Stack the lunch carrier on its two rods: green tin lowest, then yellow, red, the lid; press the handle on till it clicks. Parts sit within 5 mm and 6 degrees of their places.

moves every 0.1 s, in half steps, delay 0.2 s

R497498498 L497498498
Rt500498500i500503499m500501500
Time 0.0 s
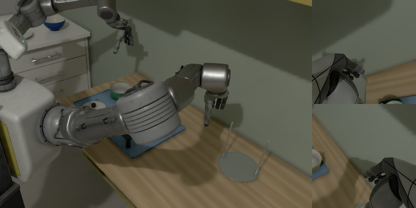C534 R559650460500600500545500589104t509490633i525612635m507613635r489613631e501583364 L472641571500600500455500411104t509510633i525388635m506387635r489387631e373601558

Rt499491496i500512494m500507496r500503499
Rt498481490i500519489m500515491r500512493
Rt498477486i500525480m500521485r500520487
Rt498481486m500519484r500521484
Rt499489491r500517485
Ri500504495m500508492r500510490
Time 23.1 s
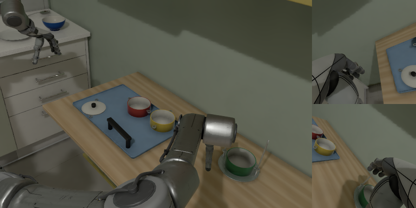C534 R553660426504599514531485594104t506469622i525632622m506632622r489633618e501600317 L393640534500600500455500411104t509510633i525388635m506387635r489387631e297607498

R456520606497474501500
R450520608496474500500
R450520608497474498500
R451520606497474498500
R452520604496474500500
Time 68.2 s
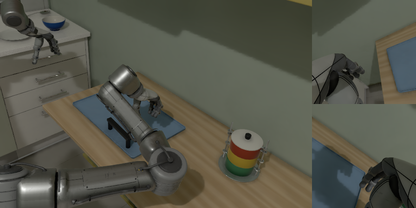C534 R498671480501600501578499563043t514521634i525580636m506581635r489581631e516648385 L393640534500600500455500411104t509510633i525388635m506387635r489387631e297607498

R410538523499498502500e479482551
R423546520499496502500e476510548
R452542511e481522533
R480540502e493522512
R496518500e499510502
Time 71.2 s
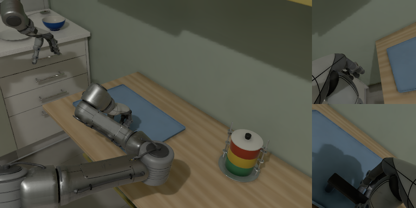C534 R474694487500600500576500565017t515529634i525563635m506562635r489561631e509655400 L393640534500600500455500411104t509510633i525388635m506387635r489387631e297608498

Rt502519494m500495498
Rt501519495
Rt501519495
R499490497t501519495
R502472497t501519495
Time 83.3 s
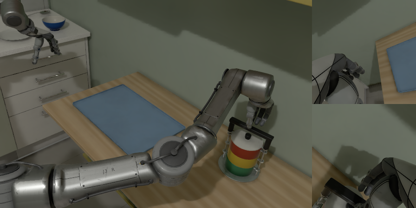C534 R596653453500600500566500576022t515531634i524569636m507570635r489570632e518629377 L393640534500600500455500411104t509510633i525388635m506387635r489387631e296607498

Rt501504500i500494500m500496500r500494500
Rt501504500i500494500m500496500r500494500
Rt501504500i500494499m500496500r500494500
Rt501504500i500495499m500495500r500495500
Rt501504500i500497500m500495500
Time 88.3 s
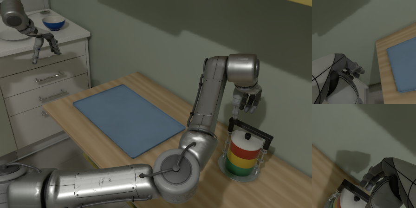C534 R579637446500600500566500575049t513518634i525584636m507583635r489583631e519624360 L393640534500600500455500411104t509510633i525388635m506387635r489387631e297607498

done
